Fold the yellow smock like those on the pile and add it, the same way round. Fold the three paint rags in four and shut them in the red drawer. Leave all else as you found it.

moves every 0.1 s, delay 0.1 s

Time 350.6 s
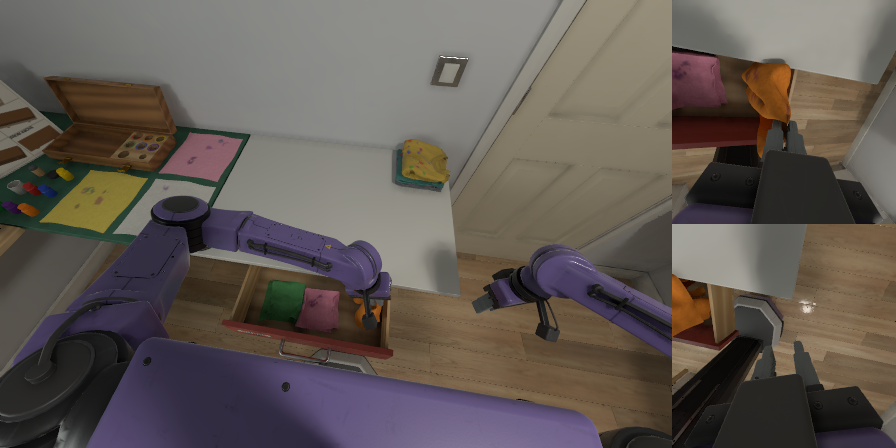C557 R591655289486599498597514517028e634573219 L528663295531595495594469484009e429598313 E509557

L498503482
L500505486
L501510493
L502514497
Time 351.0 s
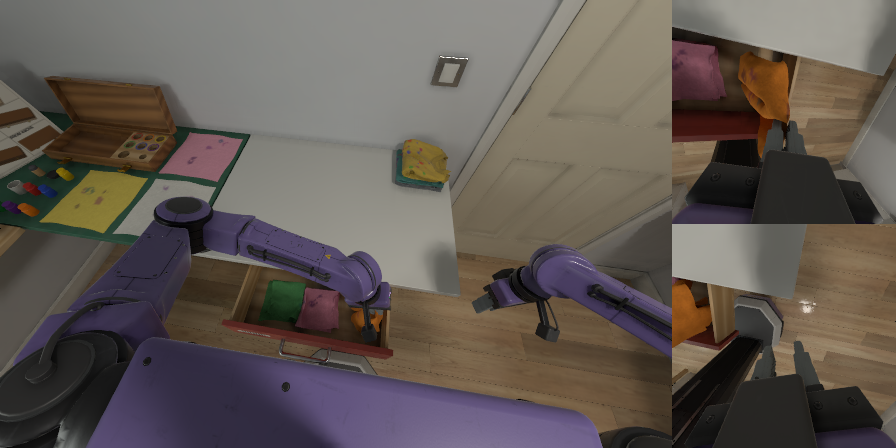C557 R591655289486599498597514517028e634573220 L527664289531595495594469484009e430598313 E509557

L501512500e501509496
hold
hold
hold
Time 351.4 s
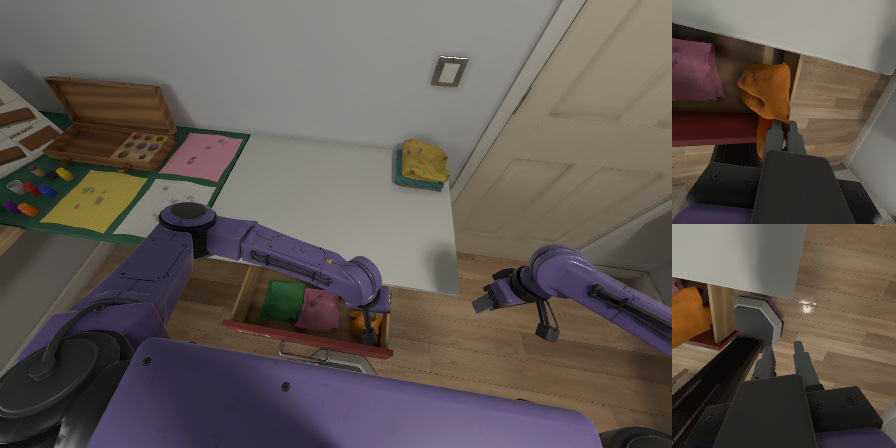C557 R591655289486599498597514517028e634573219 L528668289531595495594469484009e431601312 E509557

hold
hold
hold
hold
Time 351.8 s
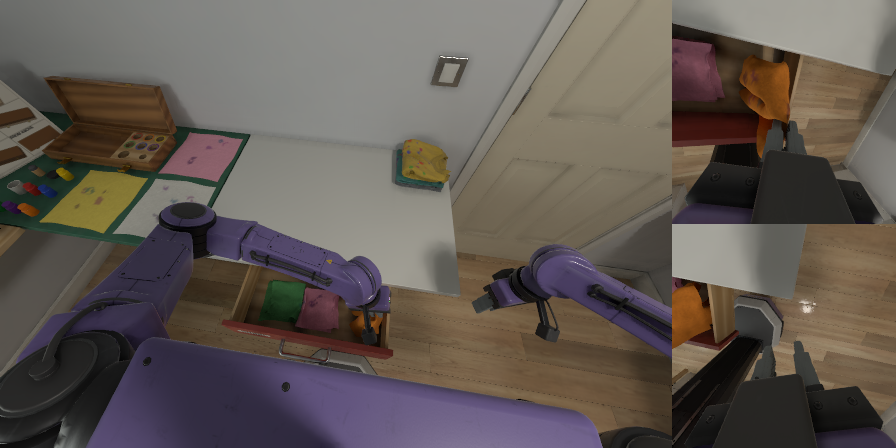C557 R591655289486599498597514517028e634573219 L528668289531595495594469484009e431601312 E509557

hold
hold
hold
hold
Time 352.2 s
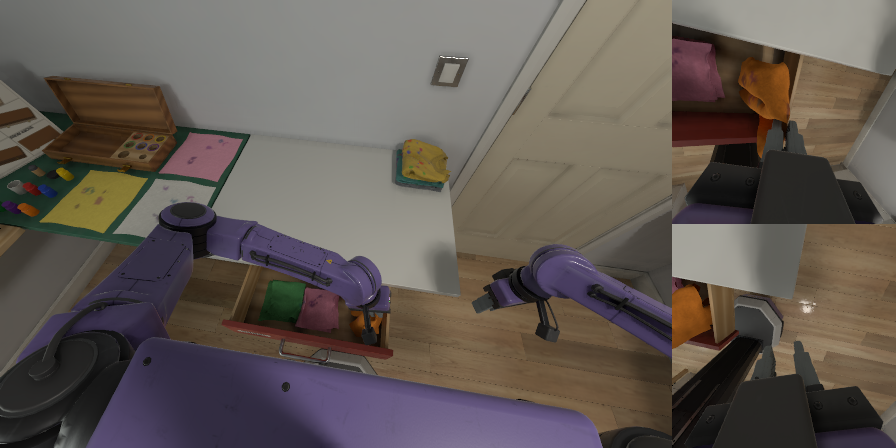C557 R591655289486599498597514517028e634573219 L528668289531595495594469484009e431601312 E509557

hold
hold
hold
hold
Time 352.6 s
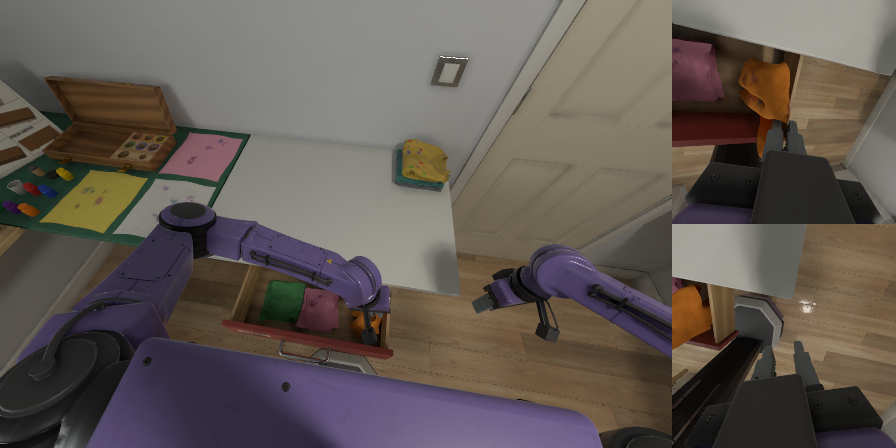C557 R591655289486599498597514517028e634573219 L528668289531595495594469484009e431601312 E509557

hold
hold
hold
hold
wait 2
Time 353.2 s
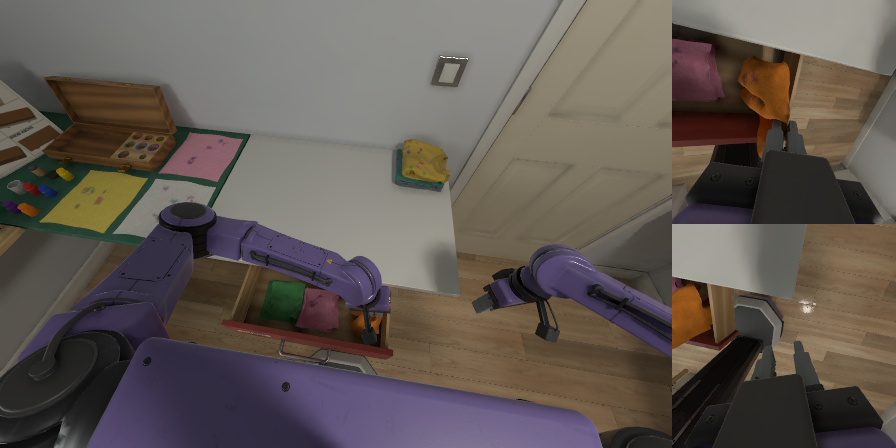C557 R591655289486599498597514517028e634573219 L528668289531595495594469484009e431601312 E509557

hold
hold
hold
hold
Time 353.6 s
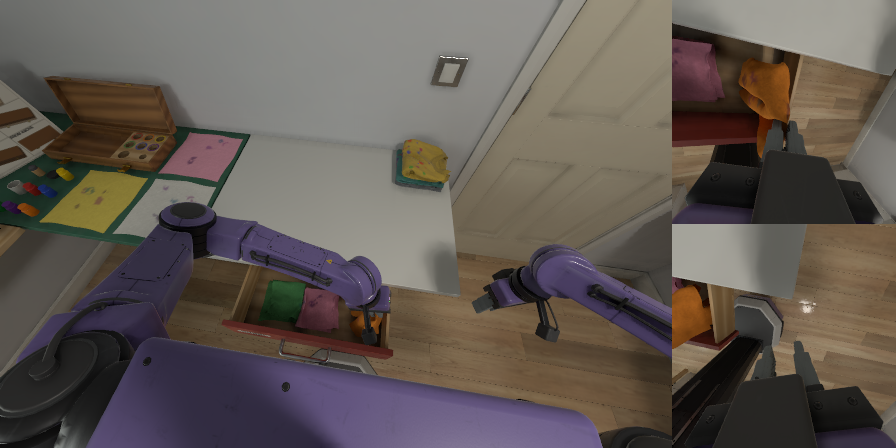C557 R591655289486599498597514517028e634573219 L528668289531595495594469484009e431601312 E509557

hold
L499488500
L498476500500500501500
L498465501500500502500e502481508
L497462502
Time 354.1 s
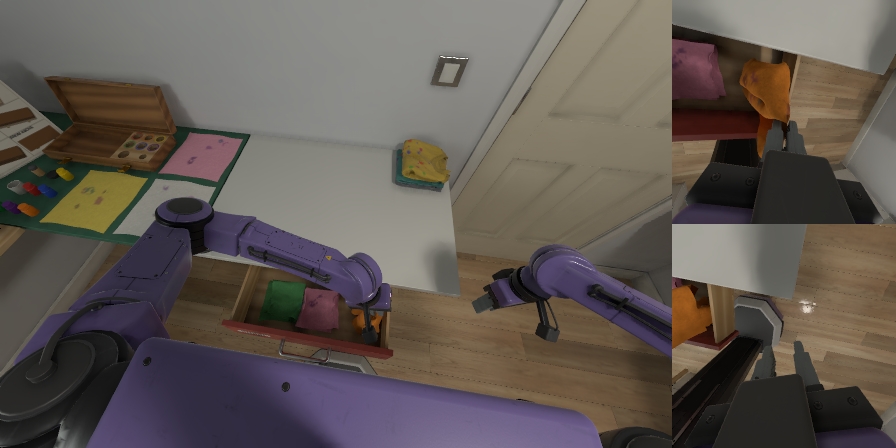C557 R591655289486599498597514517028e634573219 L527662289530595495594469484009e430599313 E509557

L497459502500500502500
L496456504500500502500e501472508
L496451507500500503500e501468508
L495448512500500504500e501466507
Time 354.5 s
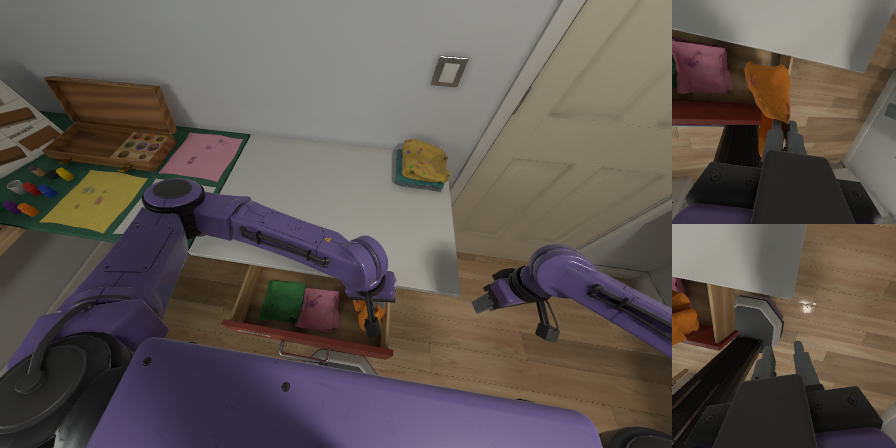C557 R591655289486599498597514517028e634573219 L526647290528596495595472484009e430590316 E509557

L496447518501500504500e501464506
L497449524500500504500e501465504
L501458530500500504500e501472503
L505469536500500504500e505477503
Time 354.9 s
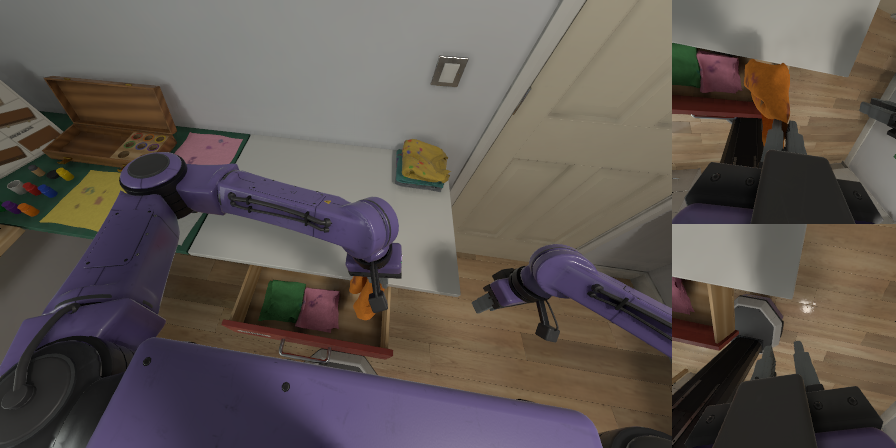C557 R591655289486599498597514517028e634573219 L525630296524597496596476484009e430577319 E509557

L510479544501500504500e511486502
L513484551501500503500e515492503
L515489554501500503500e518497502
L514495554e519500502
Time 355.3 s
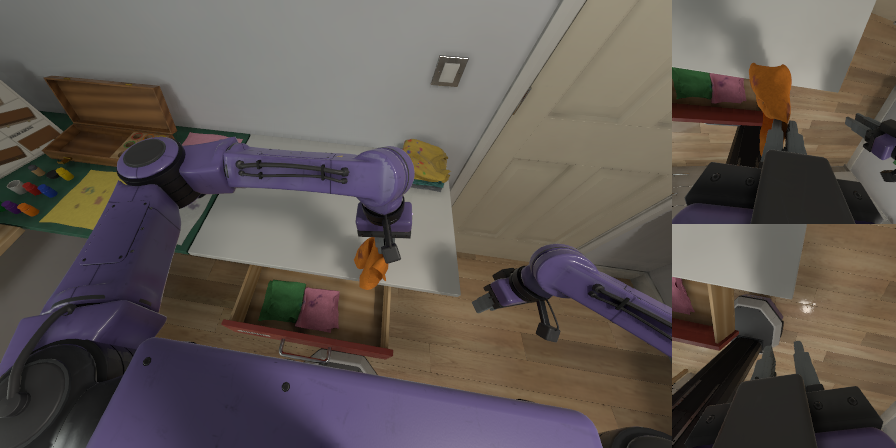C557 R591655289486599498597514517028e634573219 L529619314519598496597481484009e434571319 E509557

L514499551501500501500e520501501
L513500547e520502501
L513501543e521503500
L512502540e520505499
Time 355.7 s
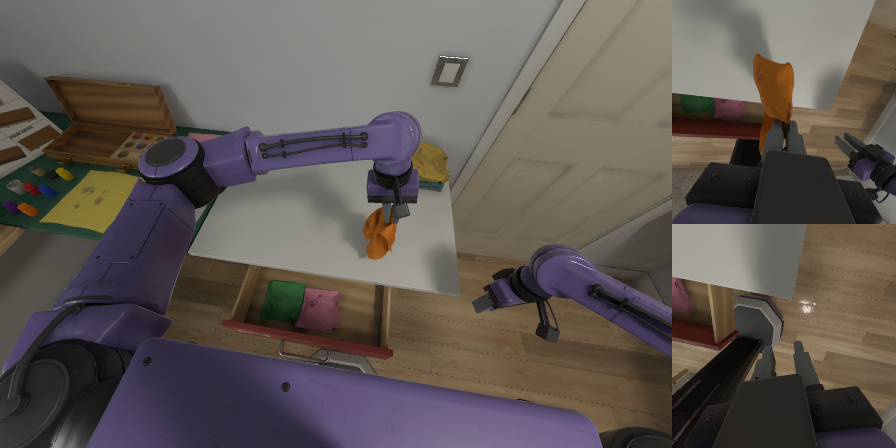C557 R591655289486599498597514517028e634573219 L534618332517598496597483483009e441571319 E509557

L512503536e522504499
L510504531e519505498
L506504520
hold
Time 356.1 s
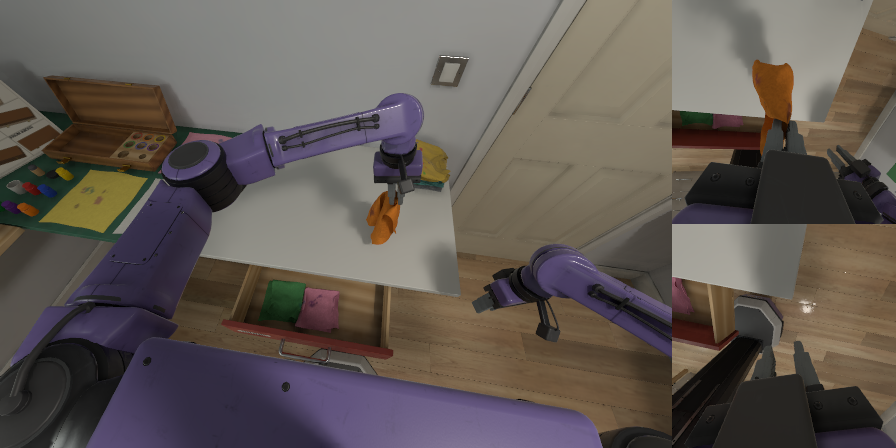C557 R591655289486599498597514517028e634573219 L538619344517598496597482483009e449572319 E509557

L500501502
hold
hold
hold
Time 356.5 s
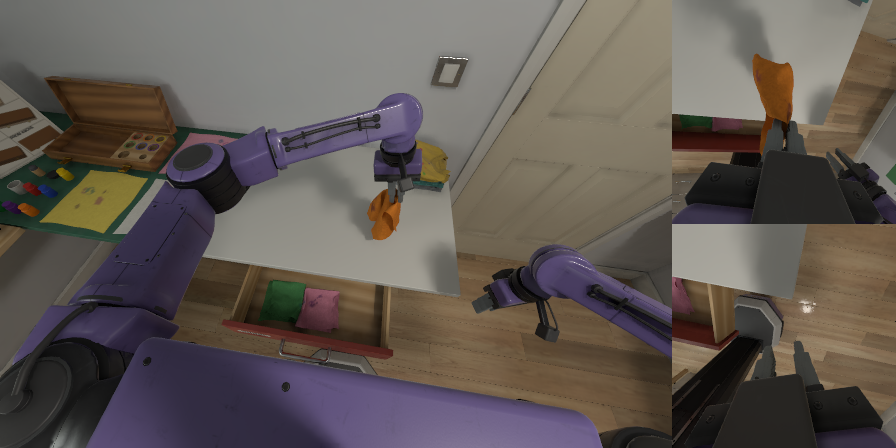C557 R591655289486599498597514517028e634573220 L539620346518598497597482483009e450573319 E509557

hold
hold
hold
hold
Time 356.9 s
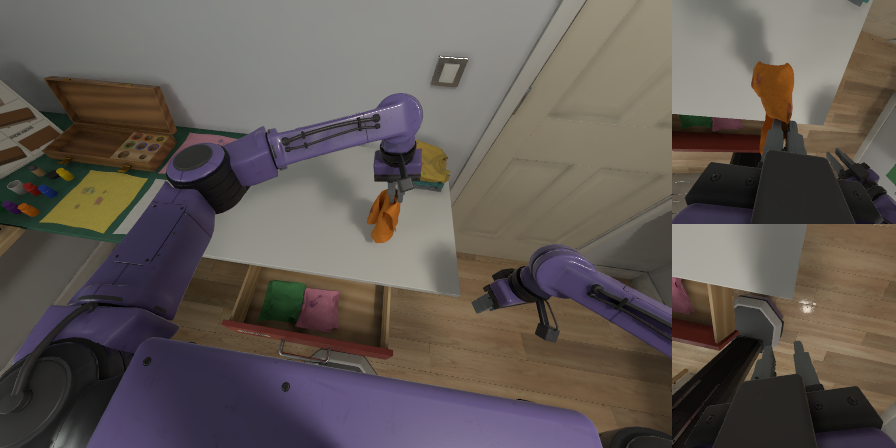C557 R591655289486599498597514517028e634573219 L538620346517598497597482483009e450573319 E509557

hold
hold
hold
hold
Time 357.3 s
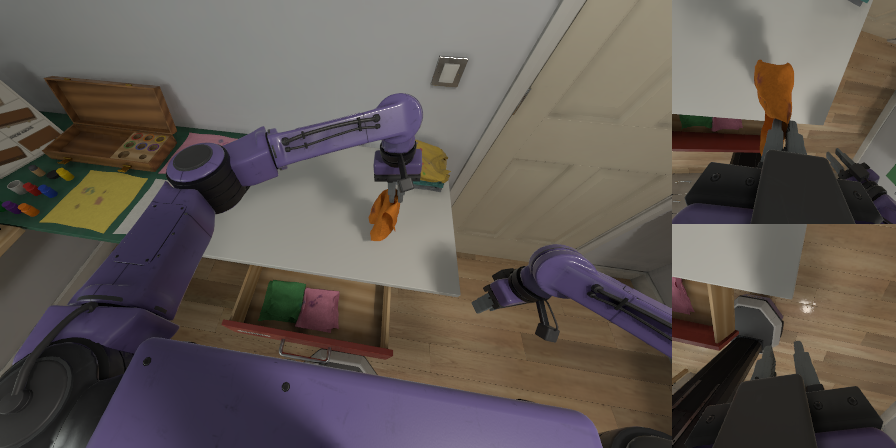C557 R591655289486599498597514517028e634573219 L538620346517598497597482483009e450573319 E509557

hold
hold
hold
hold
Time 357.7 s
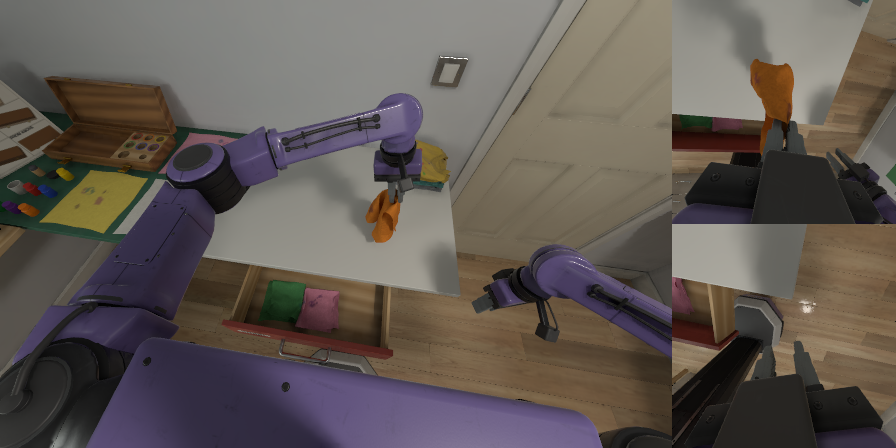C557 R591655289486599498597514517028e634573219 L539620346517598497597482483009e450573319 E509557

hold
hold
hold
hold
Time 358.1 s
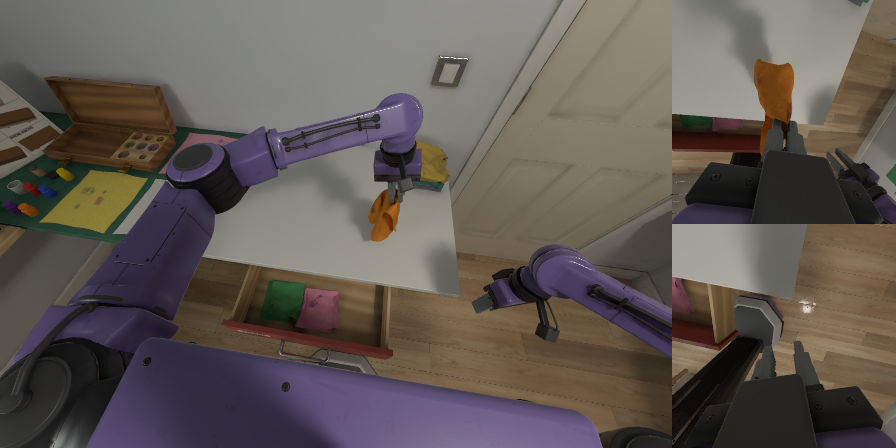C557 R591655289486599498597514517028e634573219 L539620346517598497597482483009e450573319 E509557

hold
hold
hold
hold
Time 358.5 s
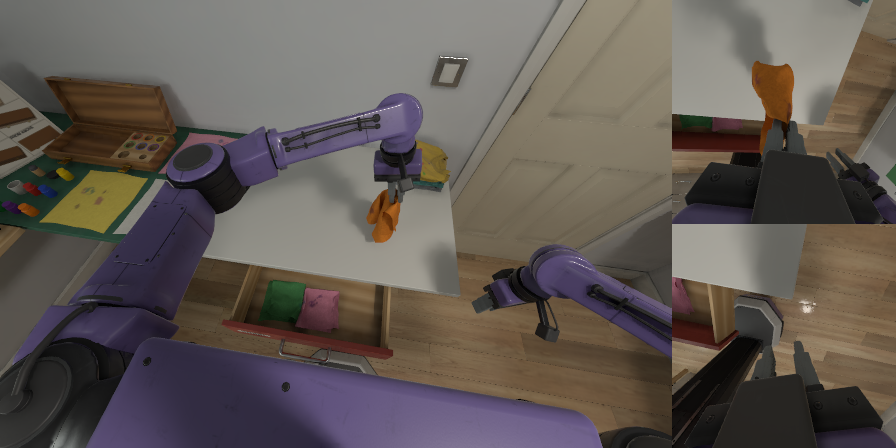C557 R591655289486599498597514517028e634573219 L539620346517598497597482483009e450573319 E509557

hold
hold
hold
hold
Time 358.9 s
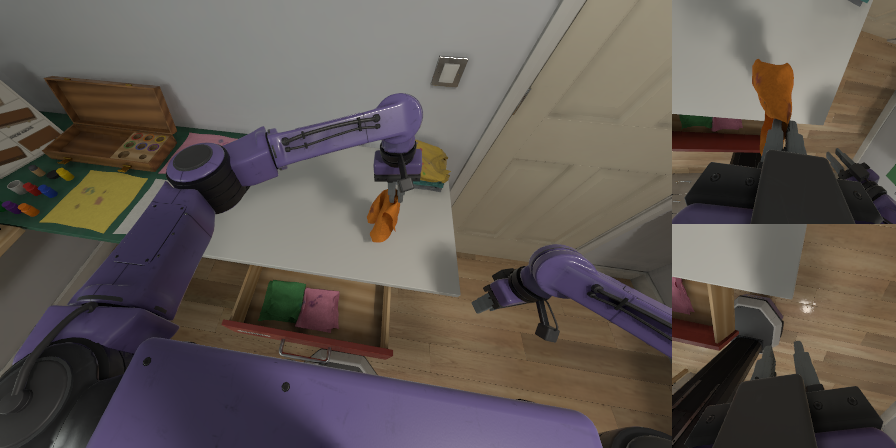C557 R591655289486599498597514517028e634573219 L539620346517598497597482483009e450573319 E509557

hold
hold
hold
hold
